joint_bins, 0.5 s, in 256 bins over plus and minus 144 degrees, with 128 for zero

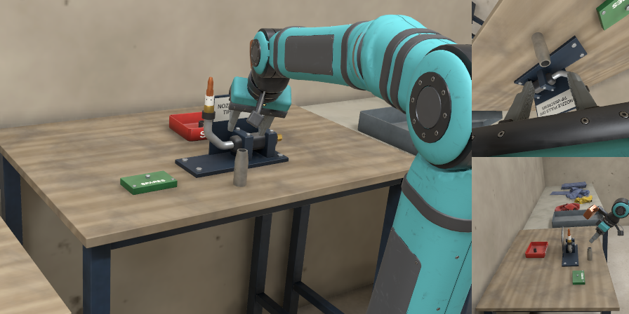R joints 20 -16 118 0 41 12, 590 -188 976, 56 -20 -80, 49 86 13, 52. Camera -413 630 1392, 73 -58 -35, -60 -80 7

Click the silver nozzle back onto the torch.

128 127 131 128 122 122 121
